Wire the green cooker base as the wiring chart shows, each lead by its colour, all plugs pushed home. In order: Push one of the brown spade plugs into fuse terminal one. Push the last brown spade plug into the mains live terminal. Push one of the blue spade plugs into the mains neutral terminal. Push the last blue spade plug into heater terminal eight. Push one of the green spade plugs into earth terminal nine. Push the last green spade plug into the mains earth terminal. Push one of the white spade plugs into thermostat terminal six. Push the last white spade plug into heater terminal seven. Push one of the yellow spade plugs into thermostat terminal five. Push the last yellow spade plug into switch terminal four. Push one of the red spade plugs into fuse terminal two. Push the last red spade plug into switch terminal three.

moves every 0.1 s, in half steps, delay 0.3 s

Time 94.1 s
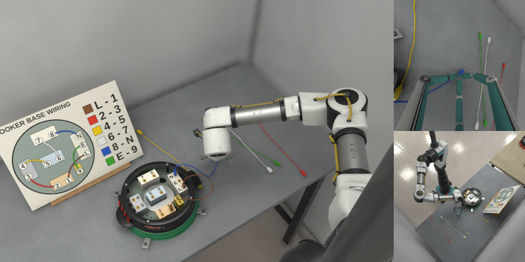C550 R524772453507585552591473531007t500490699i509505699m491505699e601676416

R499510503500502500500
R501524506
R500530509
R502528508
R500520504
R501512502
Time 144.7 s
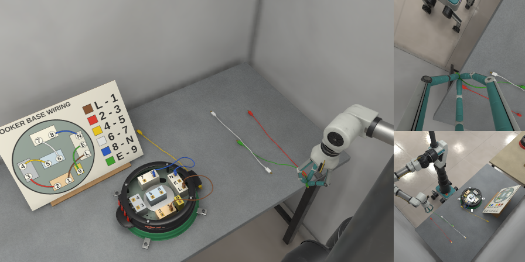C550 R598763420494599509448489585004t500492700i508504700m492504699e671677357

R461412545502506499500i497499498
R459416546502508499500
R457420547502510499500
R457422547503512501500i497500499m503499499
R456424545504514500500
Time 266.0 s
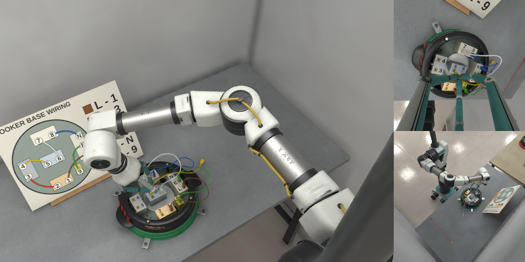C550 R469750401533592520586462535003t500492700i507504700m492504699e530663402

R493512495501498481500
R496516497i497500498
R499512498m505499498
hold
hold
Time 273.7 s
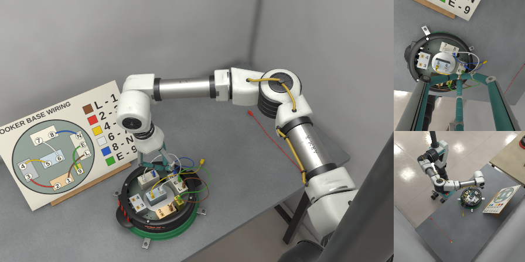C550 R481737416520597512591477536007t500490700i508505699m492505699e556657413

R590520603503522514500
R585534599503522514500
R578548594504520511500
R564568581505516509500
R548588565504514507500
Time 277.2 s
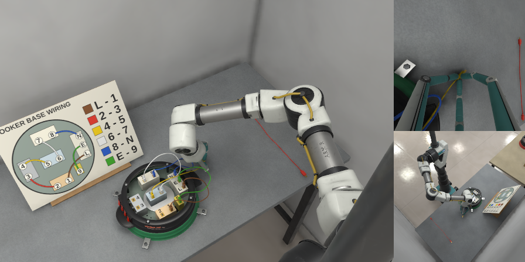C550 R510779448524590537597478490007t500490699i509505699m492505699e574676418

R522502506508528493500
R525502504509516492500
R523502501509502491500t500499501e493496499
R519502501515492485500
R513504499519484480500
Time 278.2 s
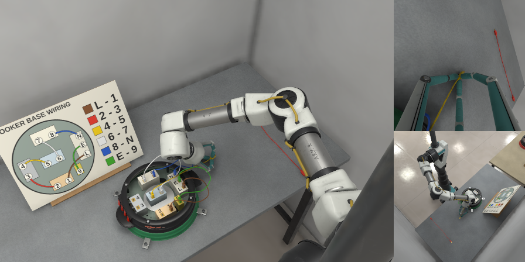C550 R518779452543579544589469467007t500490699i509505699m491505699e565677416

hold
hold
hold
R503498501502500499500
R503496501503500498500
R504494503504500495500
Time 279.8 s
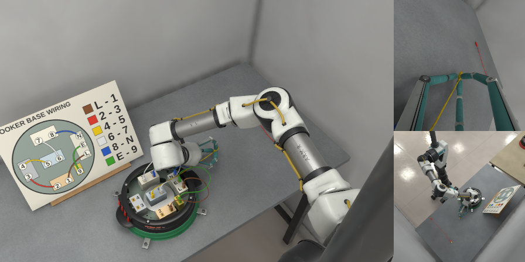C550 R520770454555561557583460462009t500489700i509505699m491506699e555675414

R501460497518500483500m500499500
R500462496521500479500
R500464496524500477500
R497476495522500478500
R495486496516500484500
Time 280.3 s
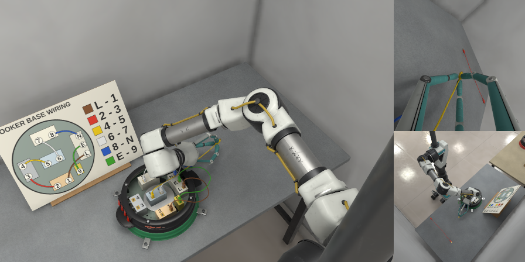C550 R521761455562545564578456456008t500490700i509506699m491505699e548673412

R498494497510500490500t500500499
hold
Rt500499500
hold
hold
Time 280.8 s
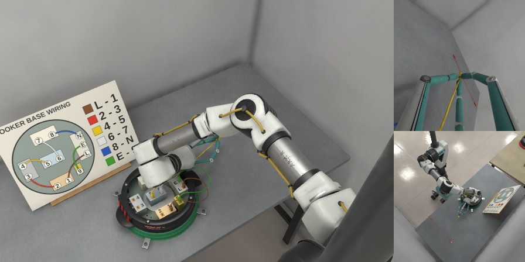C550 R521756455566529569573452451008t500490699i509506699m491505699e540675408

hold
hold
hold
R498498497
Rt500503500i498499500m502499500
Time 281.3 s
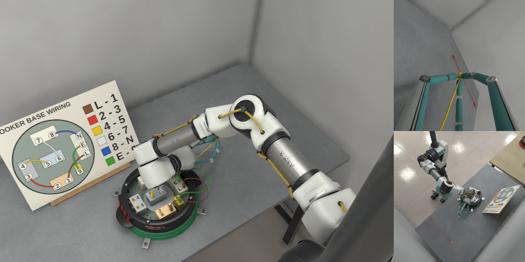C550 R521756455566529569572452450008t500489699i509506699m491505699e539675408

Rt500504499i496497499m505498499
Rt500505498i493496497m507496497
hold
Rt500504499i493497498m507496498
Ri494497498m507497498
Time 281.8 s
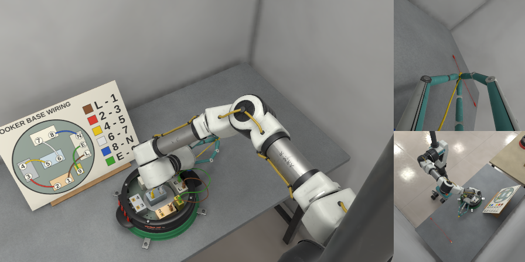C550 R521756455566529569572452450005t500492699i508504699m492504700e539675408

hold
Rt500504499
hold
R497492495497498502500
R493486492491494508500
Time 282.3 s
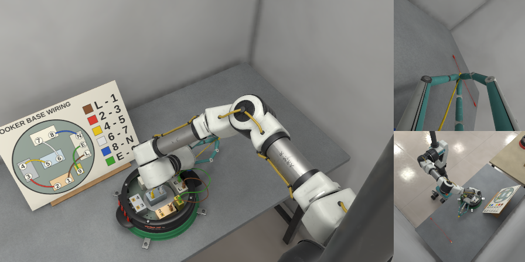C550 R521756455566529569572452450002t500493699i507503699m493503699e539675408

R489470488480484513500
R482456485467474523500
R473442481455464530500
R469434478448458534500
R460436477446454530500
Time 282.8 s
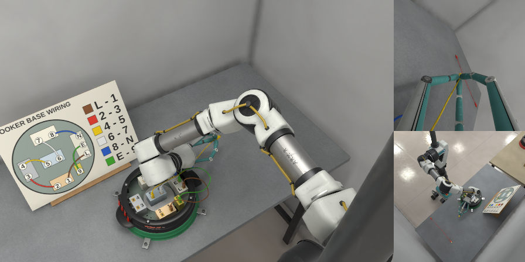C550 R520755454563534570575452455002t500493699i507503699m493503699e542672409

R451444477446448523500
R439456477449442515500
R432466476451438507500
R426472477454434503500
R422474479454432500500
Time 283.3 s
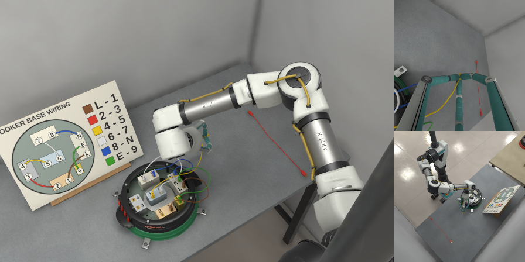C550 R510745450529571564592462501002t500493699i507503699m493503699e566654414

R420476480454432500500
R420478480454430500500
R420480476453430499500
R421482469456430495500
R422484454462428489500
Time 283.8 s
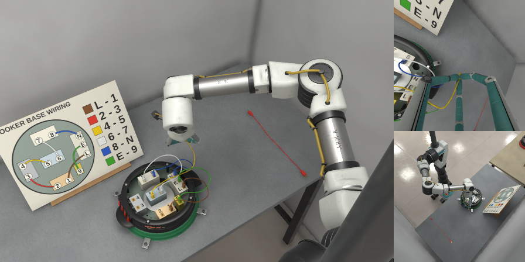C550 R492742444502590543579472554002t500493699i507503699m493503699e577652415

R425484436471426484500
R428484421475422480500
R430486411480422477500e402502481
R429486407481422474500
R428488405481422474500
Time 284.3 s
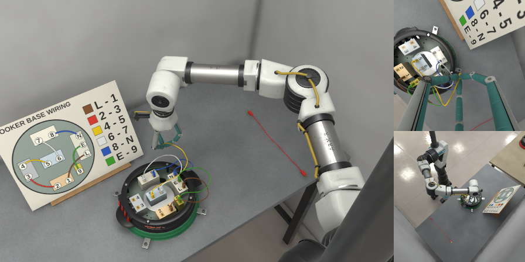C550 R476739435494599514540489591002t500493699i507503699m493503699e570658415

R431488406481422474500
R435490408482422476500
R445492418483422482500
R458498429482420489500
R473502444482422496500
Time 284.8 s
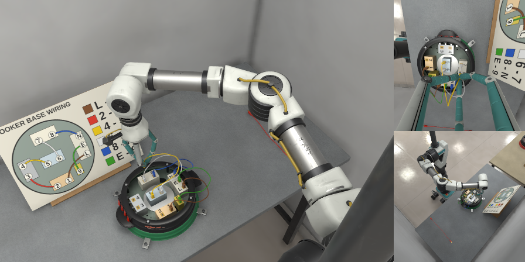C550 R462737415509600500484501599002t500493699i507503699m493503699e547658410

R482506455482424501500
R489514465483432503500
R492526473486446503500
R494540481490462503500
R495550487
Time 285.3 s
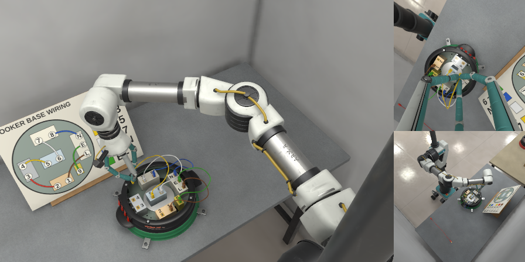C550 R455737402516599495435514574002t500493699i507503699m493503699e533661404

R498550492
R500542496
R500528496
hold
R501504497500500500500
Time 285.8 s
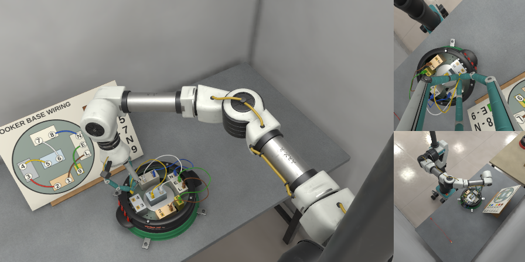C550 R454746399516598493420517558002t500493699i507503699m493503699e532667404

hold
R499498498
hold
R499500498
R502508499497502504500
R503518501494504506500
R505522502494504506500
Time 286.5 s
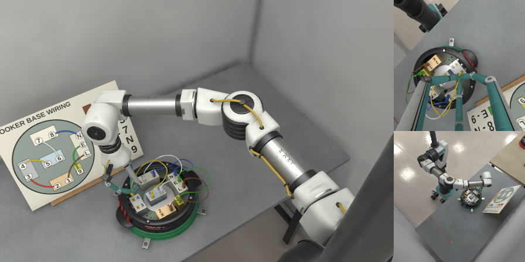C550 R454749399516598493420517558002t500493699i507503699m493503699e532669404

R503522501
hold
hold
R498500497
hold
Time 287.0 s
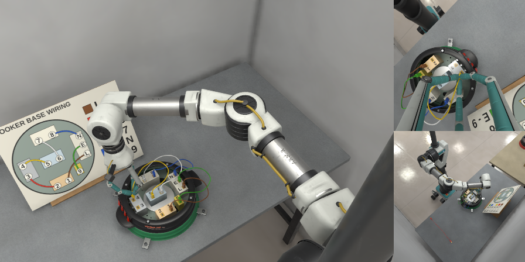C550 R455752400513599490421517558002t500493699i507503699m493503699e534672405

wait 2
R501500497500506500500
R501500497500510500500
R501502497
R501504497
R501504497
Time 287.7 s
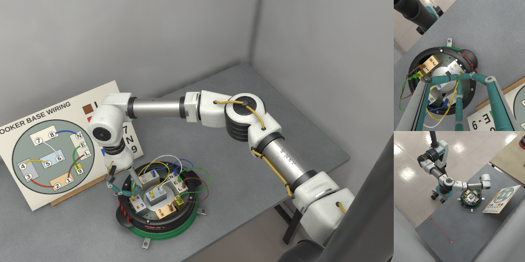C550 R455753400513599490421517559002t500493699i507503699m493503699e534672405

R501504497502500499500
R497502495507496496500
R495502491512494493500
R494502490516490491500
R495502491517490490500
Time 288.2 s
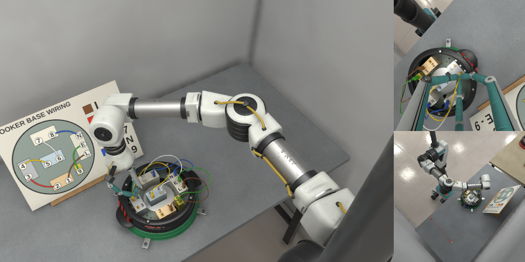C550 R455754400512599489423517562002t500493699i507503699m493503699e535673406

R495502491519488489500
R495504491519488489500
R494504490519488489500
R495504491517490490500
R496506493512494493500
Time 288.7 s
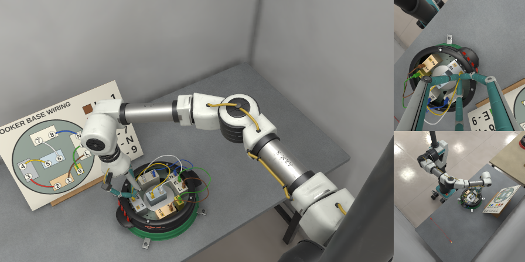C550 R454755399518598500421515559002t500493699i507503699m493503699e529670402

R500506496507496496500
hold
R502506499
hold
hold
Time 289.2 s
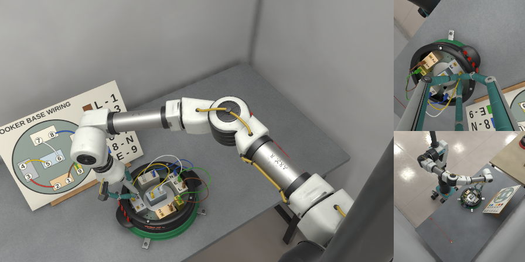C550 R454755399524596511418514555002t500493699i506503698m493503699e524668398

hold
hold
R502508499
R502510499
R502512499
R502514499
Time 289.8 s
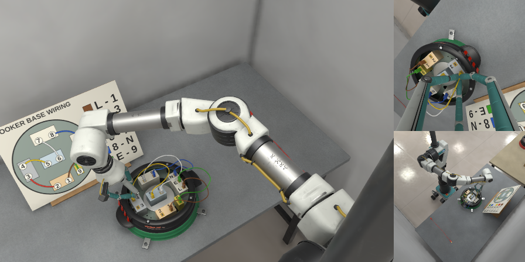C550 R454755399524596512417514555002t500493699i506503698m493503699e524668398

R502516499
R501518497
R499518498
R499518498
R500518500
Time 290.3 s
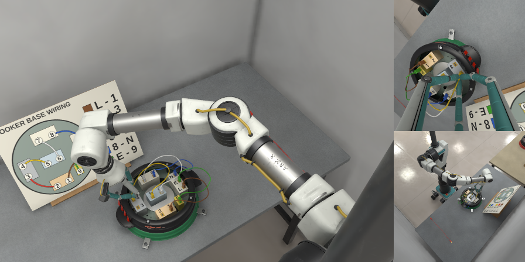C550 R454755399524596512417514555002t500494698i506504698m492503699e524668398

R502516499
hold
hold
R500508500
R500504500
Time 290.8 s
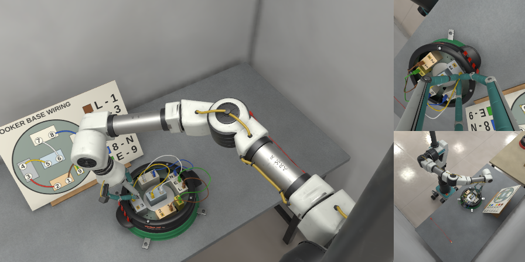C550 R454757398524596512417514555002t500493698i506503698m492502699e523669398

hold
hold
R500500500t500506498i493496498m510497497
R500498500t500508497i490495496m512495495
Rt500504498i494497498m508498497
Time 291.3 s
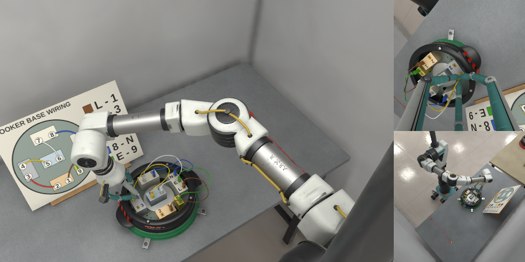C550 R454756398524596512417514555002t500493699i506503698m492502699e523669398

Rt500497500i502502500m500502499
R502498499t500492501i508505501m494505500
R502498499t500492501i508505501m493506500
Rt500493501i507504501m494505501
R501496497t500498501i502501501m498502501
R500488496
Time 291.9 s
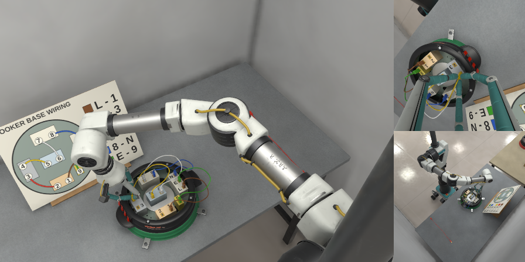C550 R454756399524596512417514555011t500487699i510506699m490505699e524669398

R498476497t500501500
R498458497
R501444497
R509436500500502500500e511462503
R521434504500504500500t500503500i497498500m503498500
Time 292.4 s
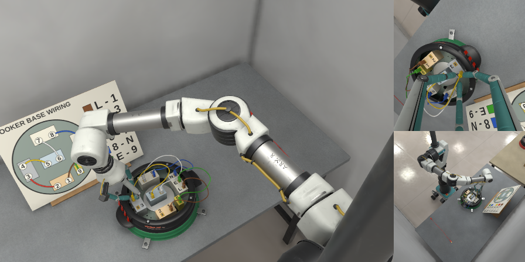C550 R454754399524596512417514555020t500484700i514508700m486508700e524668399

R544448512497508499500t500506500i495497500m505497500
R569466521496510500500t500501499i498499499m502499499
R595486531493514499500t500511496i486492494m513492494
R616496539491518500500t500501500i499499500m501499500
R629502542490520499500
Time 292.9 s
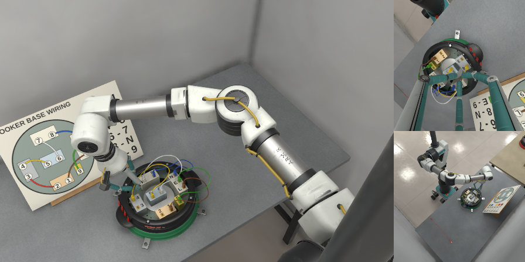C550 R458743400524596511419514557011t500488700i511506700m489506700e528661400

R632504543488522500500
R628504541490520499500
R623504539490520499500i500501500e623506532
R623502539490518499500e620502522
R625500540490520499500
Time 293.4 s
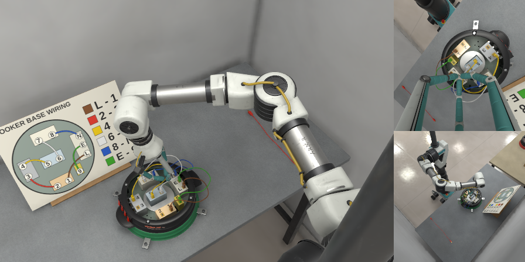C550 R483742408524597501427517566007t500490699i509505699m491505699e551660412

R625498540490520499500
R624500538490520499500
R623504539490518499500
R623512539490518499500
R623528539490518499500
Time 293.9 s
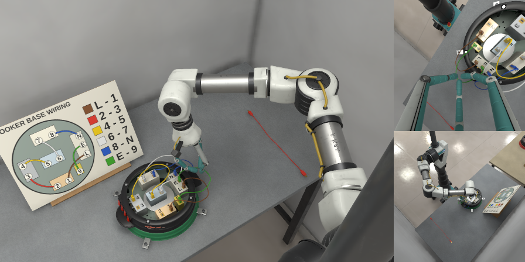C550 R506743415523597492435521573008t500490699i509505699m491505699e577661417

R622542537490520499500
R614552535490518499500e597530480
R608558533492518498500e582526479
R608562533493516499500
R612564536493516499500
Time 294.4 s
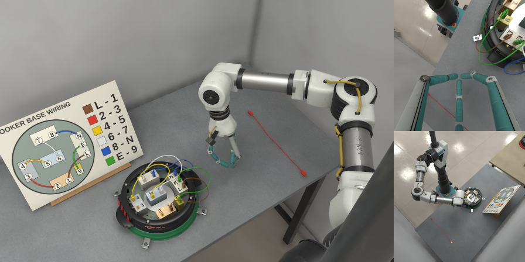C550 R534748424521596481447528580008t500490699i509505699m491505699e602666415

R618564535491518500500
R620558538491518500500
R620548538493518499500
R619538537493518499500
R623530539493520499500
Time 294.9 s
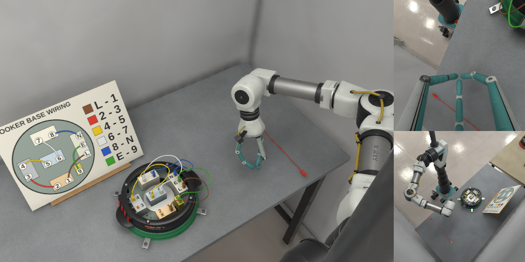C550 R557762431518594472457533584008t500490699i509505699m491505699e619672410

R625528540490520499500
R623524539490518499500
R613522533493516499500
R591516527495514498500
R565512518497510499500
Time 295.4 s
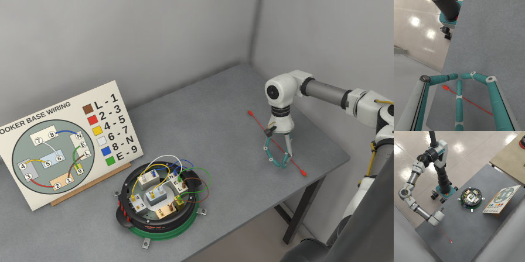C550 R583770439514592464469539587008t500490699i509505699m491505699e631676404

R537506509
hold
R503498498
hold
hold
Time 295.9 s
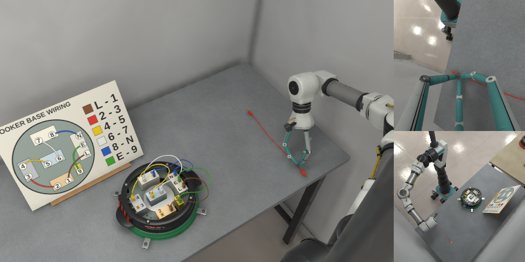C550 R598773444511591459476542587008t500490699i509505699m491505699e635678401

R502510492500498500500
R505522488
R507530484
R505528488500498500500
R503520489
R502514492
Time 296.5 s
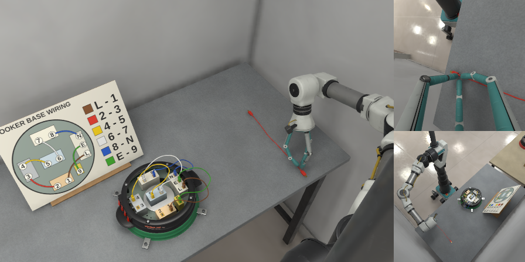C550 R599775443511591459476542587008t500490699i509505699m491505699e636679401

R505506488
R508500482
R510500474500498500500
R512500473500494500500
R510500474i501501501m499501501
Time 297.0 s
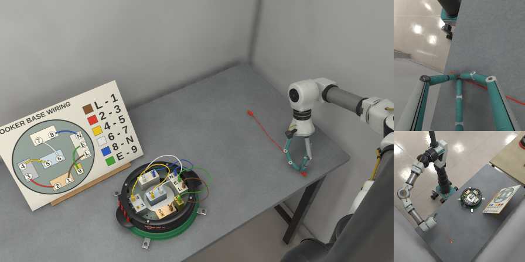C550 R600779442512591459475542587007t500490699i508505699m491504699e636680400

R510500476500494500500
R516500471499494498500i502501501
R520500466499492498500m498502501
R520500466
R516500471500494500500
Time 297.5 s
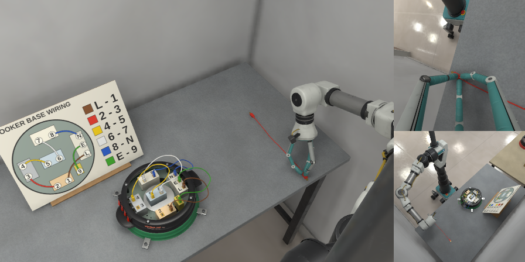C550 R602779437513591460472542586006t500490699i508505699m492504699e640680398

R514500476i502502501
R511500478500496500500
R513500479500496500500m497502501
R514500476i502502502m497502502
R514502476499496498500
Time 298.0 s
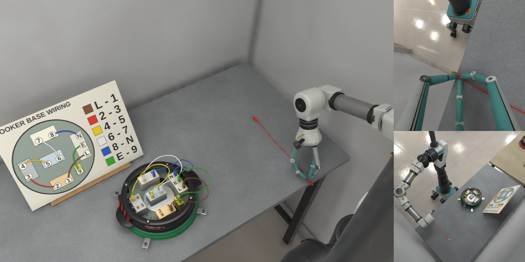C550 R605779432515591461468542585007t500490699i509505699m492505699e644679394

R516506475500498500500
R517510472505498502500m497501501
R518514471511500503500
R517518470521500509500
R514518472529500511500m501499499
